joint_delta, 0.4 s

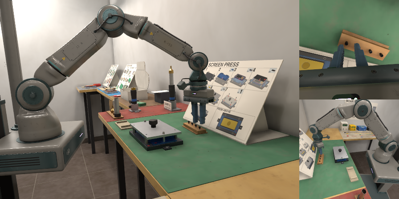R joints -13 45 -19 82 16 56 -49, 655 13 49, 0 0 -100, -63 78 0, 22. Torso joints 444. Base. Camera 430 -882 283, 4 99 -16, 100 -5 -6

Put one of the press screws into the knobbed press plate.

R499507502507500482501500 B500500500
